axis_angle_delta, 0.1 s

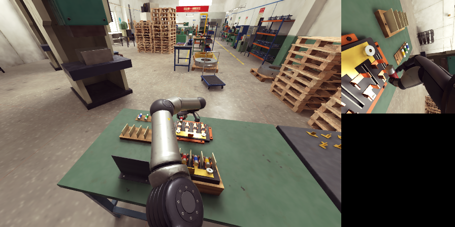R 96 -698 937, 1 -34 -94, 100 0 1, 8, tips 13 25 104, 13 54 105, 5 38 53, -8 36 47. Base. Head -80 38. Camera 65 -88 1458, 14 -78 -62, -98 -17 0

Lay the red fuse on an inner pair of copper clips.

position: -4.5 1.2 -0.5; rotation: 0.96 0.13 0.24 0.3; gripper: 0.0; thumb: 0.0 1.4 -0.4; index: 0.2 -1.3 -0.5; middle: 0.0 0.0 0.0; ring: 0.0 0.0 0.0
base: 0.0 0.0 0.0
